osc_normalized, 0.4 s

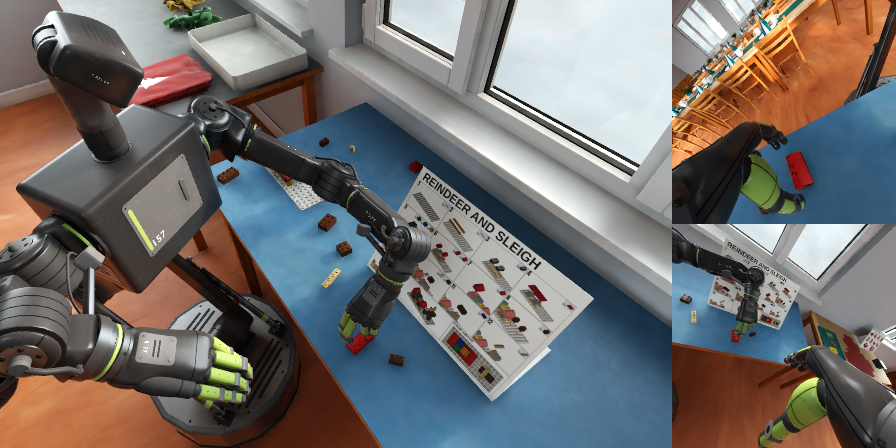R 382 -245 336, 0 0 -100, 83 56 0, 96, tips 15 -12 123, 21 106 124, 4 106 125, -13 107 122, -28 104 102. L 500 48 72, 0 0 -100, 34 94 0, 76, tips 15 -2 124, 24 -93 125, 7 -92 125, -10 -40 66, -22 -39 59. Base. Camera 646 -342 875, -30 58 -75, 90 44 -2

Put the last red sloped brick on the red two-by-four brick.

[-0.001, 0.002, 0.001, 0.000, 0.000, 0.000, -1.00, 0.000, 0.000, 0.000, 0.000, 0.000, 0.000, 0.000, 0.000, 0.000, 0.000, 0.000, 0.000, 0.000, 0.000, 0.000, 0.030, -0.051, -0.085, 0.007, -0.003, -0.037, -0.57, 0.000, 0.000, 0.000, 0.000, 0.000, 0.000, 0.000, 0.000, 0.000, 0.000, 0.000, 0.000, 0.000, 0.000, 0.000, 0.000, 0.000, 0.000]
